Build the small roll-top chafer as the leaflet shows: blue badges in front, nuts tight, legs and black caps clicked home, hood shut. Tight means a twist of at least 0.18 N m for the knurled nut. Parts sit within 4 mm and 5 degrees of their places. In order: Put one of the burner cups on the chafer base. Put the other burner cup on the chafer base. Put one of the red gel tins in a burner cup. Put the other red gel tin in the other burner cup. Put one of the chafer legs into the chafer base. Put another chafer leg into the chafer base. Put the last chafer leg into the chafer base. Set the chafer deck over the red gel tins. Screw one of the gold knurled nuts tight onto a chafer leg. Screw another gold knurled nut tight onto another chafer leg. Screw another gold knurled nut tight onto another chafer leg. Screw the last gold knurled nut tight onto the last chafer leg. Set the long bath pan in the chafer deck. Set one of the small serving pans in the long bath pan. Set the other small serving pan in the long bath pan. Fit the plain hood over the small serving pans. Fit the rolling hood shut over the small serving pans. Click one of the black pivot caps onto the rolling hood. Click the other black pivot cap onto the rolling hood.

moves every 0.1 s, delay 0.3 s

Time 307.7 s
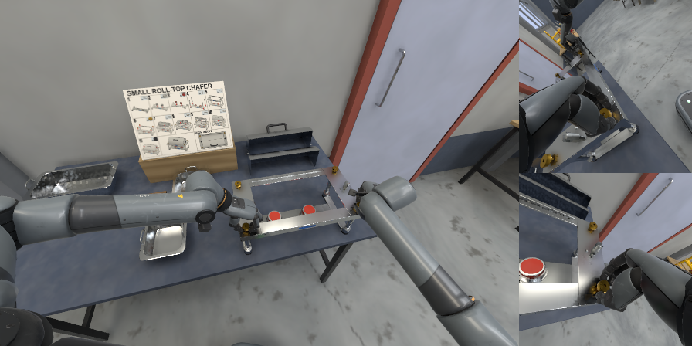C545 R593649351500600500527500596022t517528622i525568624m506567624r487541559e603611241 L493647329499600500403499475021t518471623i525437623m506430624r487460559e396572285

R501499499500448501500 L503499499502448499500
R502499499501448501500t500496501i500499500r500499508 L502499500502448500500t499501501i500497502m500499501r500500508
R501499500501447501500t501500501m500499500r500499507 L502500501501447501500t499500500i500497501m500502499e542545494
R499499501501450502500t501512497i499493498m500494498r500500503 L501500501500450501500t500489497i500503499m500508497r500499503
R498499500500486502500t502524493i499488497m500489496r500500497 L501500499500487501500t502477492i499510496m500513495r500500498
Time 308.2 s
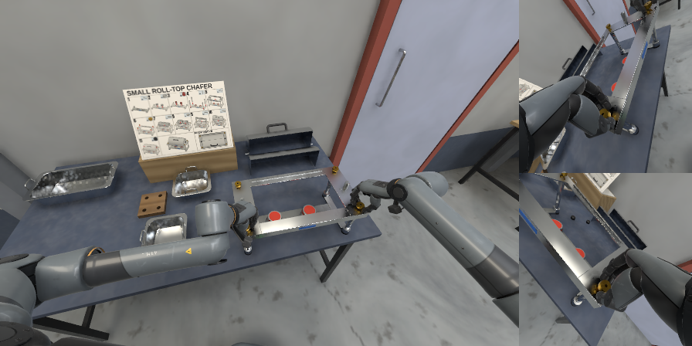C546 R594649350502600499432502574023t517528622i525567624m506567624r487540561e618593247 L494647329501600500470500404020t518470622i525436624m506431625r487460561e403600269

R499499500499529501500t503525491i499487496m500488496e506507476 L500501498500529501500t503476491i499511496m500514495r500500497e474478503
R498499498500549500500t503526491i499486496r500500497e505516462 L498500497500549501500t503476491i499508498m500514495r500500497
R498499499501552500500t503523492i499486496r500500497e495525463 L498501498500553500500r500500497
R498499501501552501500 L498501499499553500500t501480492r500500497
R498499501501552501500t504519493i499488496m500490496r500500497e478531482 L498502500498552500500t500482493i500505498m500512495r500500497
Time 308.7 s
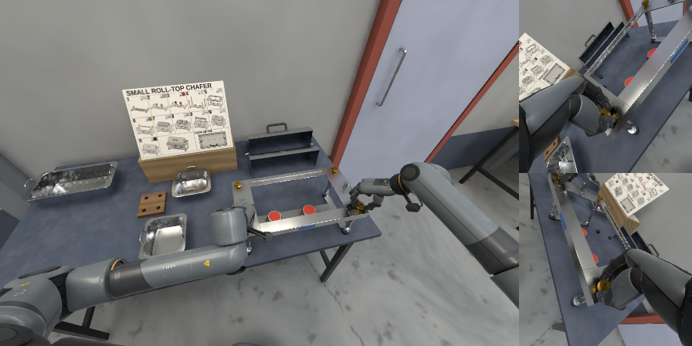C545 R594649351501600499433501574017t516532622i525566624m506565624r487540562e618594247 L494647330500600500470500405013t519466622i525440622m506433624r487460563e403600270

R499499501501548500500t504516495i499491497m500492497 L498502501499548500500t499486495i500503499m500510497
R499499502501543500500t504513496i499492498m500494498r500501498 L498501502499543500500t499487496i500501500m500508498r500499498
R499500502500542500500t503512496 L498502503499541500500t498488496e509468528
R500500502500541500500t502511497i499492498m500495498r500501499 L498502504499541500500t498489496i500501500r500499499
R500500502500541500500i499492498r500501499 L499502504499542501500t498490497m500507498r500499499
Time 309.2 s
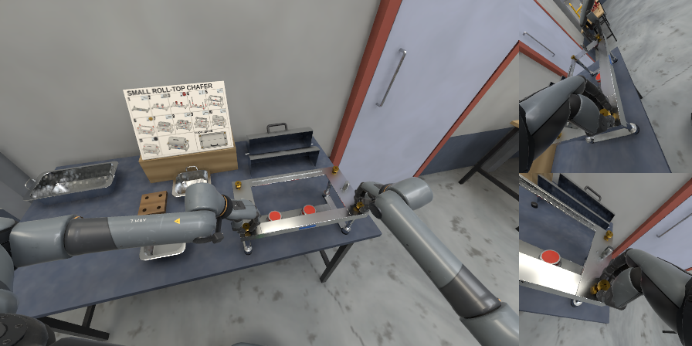C545 R593649351500600500520500598018t517531623i525566624m506564624r487540558e606610239 L494647329499600501405499468014t519467622i525440623m506433624r487460559e395574282

R500500502500534499500t501512497r500501499 L501501503499534500500i500501500r500499499
R499500502500517499500t502514496i499491498m500494498r500501499 L502501503499518499500t498489496m500508497r500499499
Lr500499499
R500500501500500500500t502512497i499493499m500495499r500501500
R501500501t502509498i500494498m500496499 Lt497488496i500502499
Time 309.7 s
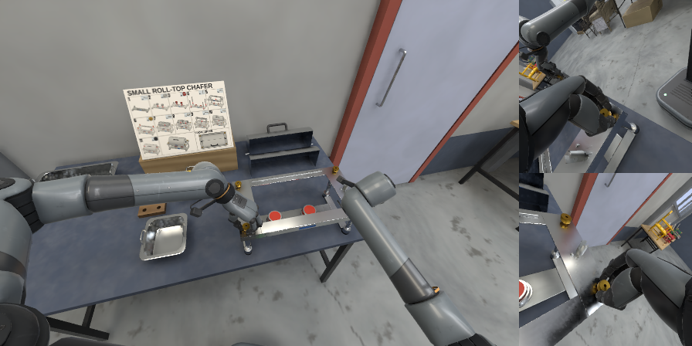C546 R593649351500600500573500568018t517530623i525565624m506564624r487542557e593616246 L494647329500600500404500529014t519467622i525439623m506434624r487458557e402570291

Rt502508498i500495498m500497499 Lt497487496i500503499
Rt502507498 L500501501500500500500m500508497
hold
Ri500496499m500498499 Lm500509497
Lt498487496
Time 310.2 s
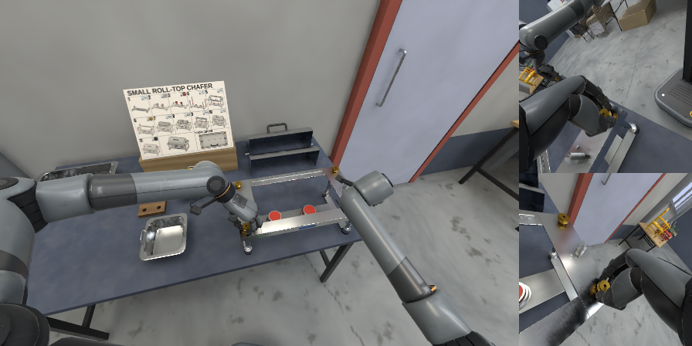C546 R593649351500600500573500568019t517529623i525565624m506564624r486543556e593616247 L493647329500600500404500529014t519467622i525440623m506434624r486457556e403570292

Lt498488496i500502499m500508497
R500500501500488500500t500503500i500498500m500499500 L502501502500488500500t499495499i500501500m500504499
R500500500500470500500t500499500i500500499m500499500 L503501503500471500500t500501500i500499500m500500501
R501500500500460500500t500499500i500501500m500501500 L504501502500462500500t500501500m500499500e485507481
R501501500500459500500t500498500i500502500m500502500 L505501501500460500500t499501500i500499500m500499500e486528472
R500500500500458500500 L504500501501459499500i500499500e490538468
